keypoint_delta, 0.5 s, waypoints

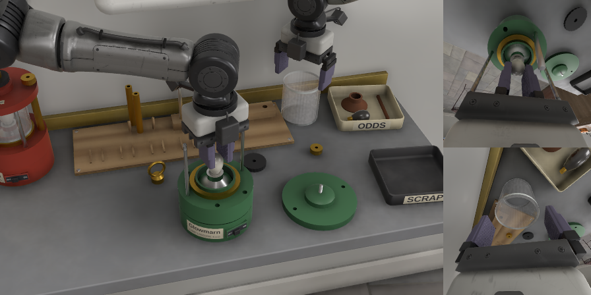R 168 683 1034, 0 100 0, 80 0 -60, 94. L -12 643 733, 0 100 0, 86 0 50, 22. Base. Camera 786, 0 65 76, 100 0 0

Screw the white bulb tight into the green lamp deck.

R500500500 L498500501493500456508500542 B500500500
